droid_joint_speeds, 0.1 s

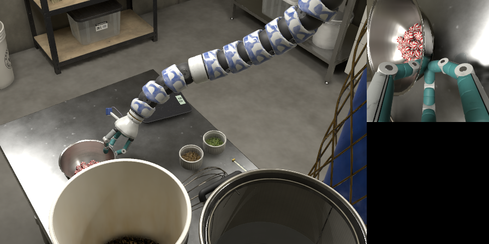R joints 6 9 14 10 61 -12 130, 815 -492 64, 71 0 -70, -70 1 -71, 2, tips 0 -12 143, 7 5 141, -3 5 140. Torso joints 866. Camera 1250 560 1233, -43 -60 -67, -82 57 3

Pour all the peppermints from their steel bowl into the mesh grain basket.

[-0.07, -0.03, 0.06, 0.04, -0.04, -0.02, 0.16, 0.92, 0.000, 0.000, 0.000, 0.000, 0.000, 0.000, 0.000, 0.000, 0.000, 0.000]
